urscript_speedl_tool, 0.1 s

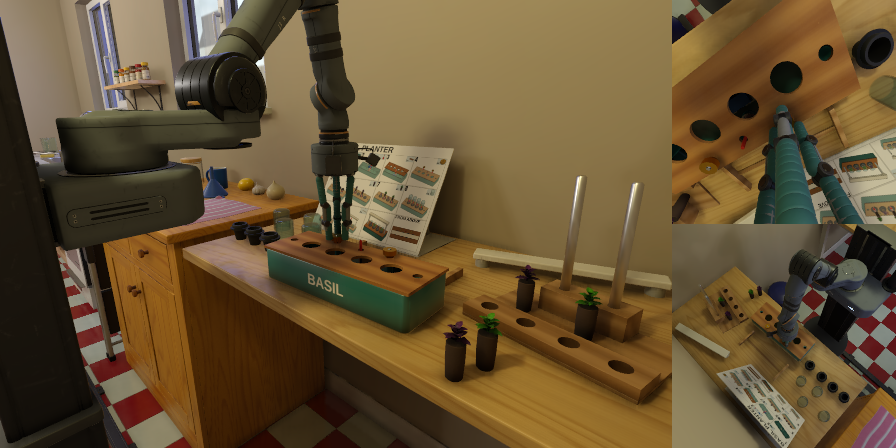R -3 265 839, 1 100 1, -84 0 54, 25. Base. Camera 370, -1 28 96, 100 2 0

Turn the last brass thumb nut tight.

speedl(in_tool([-0.009, 0.004, 0.000, -0.08, 0.03, -0.02]), a=5)
rq_move(174)
set_base([0.000, 0.000, 0.00])
